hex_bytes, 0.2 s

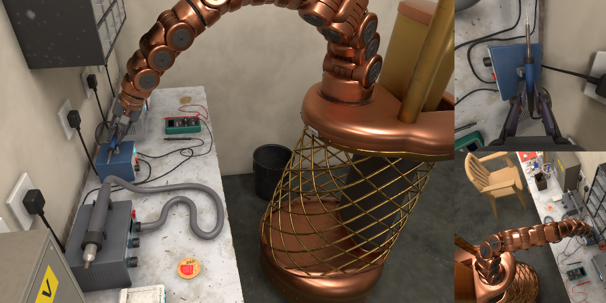R -335 527 780, -50 86 -7, -86 -50 -12, 14. Camera 645, 0 60 80, 100 1 0

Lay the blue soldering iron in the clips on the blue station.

8017D085A800800800FFF
